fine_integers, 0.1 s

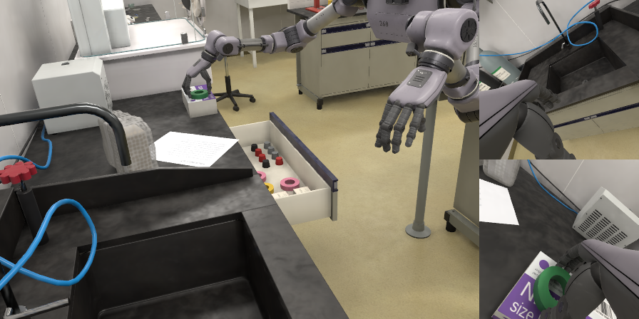R 511 -638 882, 0 0 -100, 94 -34 0, 64, tips 15 6 124, 24 86 126, 5 85 125, -14 80 122, -35 80 110. L 593 424 1049, 0 0 -100, -100 0 0, 96, tips 15 12 123, 26 -105 124, 5 -106 125, -16 -106 122, -40 -102 103. Base. Camera 1301 954 1437, -46 -77 -44, -83 55 -9
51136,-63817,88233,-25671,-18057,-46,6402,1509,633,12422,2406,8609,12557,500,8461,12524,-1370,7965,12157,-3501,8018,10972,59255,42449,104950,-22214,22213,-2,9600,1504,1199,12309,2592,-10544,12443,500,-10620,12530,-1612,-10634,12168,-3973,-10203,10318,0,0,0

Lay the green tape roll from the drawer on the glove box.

51117,-63796,88257,-25668,-18068,-27,4902,1559,1733,12472,2456,8359,12507,500,8061,12424,-1387,7997,12155,-3518,8000,10973,59253,42463,104953,-22215,22212,-1,9600,1501,1198,12309,2592,-10544,12443,500,-10620,12530,-1612,-10634,12168,-3973,-10203,10318,-14,-19,-1
